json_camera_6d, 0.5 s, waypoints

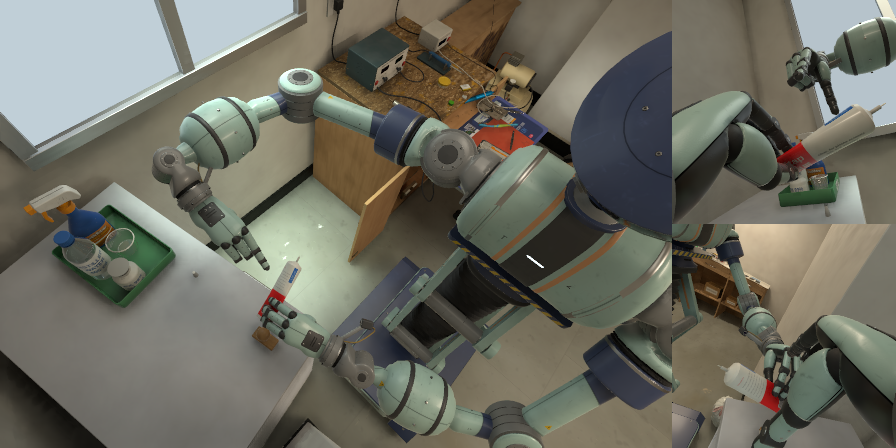R -171 54 725, 29 62 73, 62 46 -64, 70, tips 15 -12 123, 15 102 125, 6 43 74, -10 40 67. L -131 175 768, -72 -32 62, 49 41 77, 7, tips 15 -35 125, 22 -57 126, 4 -56 125, -13 -52 122. Camera 1785, 8 -47 -88
{"right": {"position": [-0.171, 0.054, 0.725], "rotation": [0.730, -0.637, 0.248, 0.617, 0.457, -0.641], "gripper": 0.070, "thumb": [0.015, -0.012, 0.123], "index": [0.015, 0.102, 0.125], "middle": [0.006, 0.043, 0.074], "ring": [-0.010, 0.040, 0.067]}, "left": {"position": [-0.131, 0.175, 0.768], "rotation": [0.500, -0.854, 0.141, 0.486, 0.411, 0.771], "gripper": 0.007, "thumb": [0.015, -0.035, 0.125], "index": [0.022, -0.057, 0.126], "middle": [0.004, -0.056, 0.125], "ring": [-0.013, -0.052, 0.122]}}

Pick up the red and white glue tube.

{"right": {"position": [-0.179, 0.056, 0.731], "rotation": [0.755, -0.611, 0.237, 0.596, 0.490, -0.637], "gripper": 0.057, "thumb": [0.015, -0.002, 0.124], "index": [0.015, 0.092, 0.125], "middle": [0.006, 0.043, 0.074], "ring": [-0.010, 0.040, 0.067]}, "left": {"position": [-0.128, 0.177, 0.770], "rotation": [0.481, -0.872, 0.093, 0.525, 0.372, 0.765], "gripper": 0.000, "thumb": [0.017, -0.053, 0.119], "index": [0.021, -0.045, 0.121], "middle": [0.004, -0.054, 0.124], "ring": [-0.012, -0.049, 0.120]}}
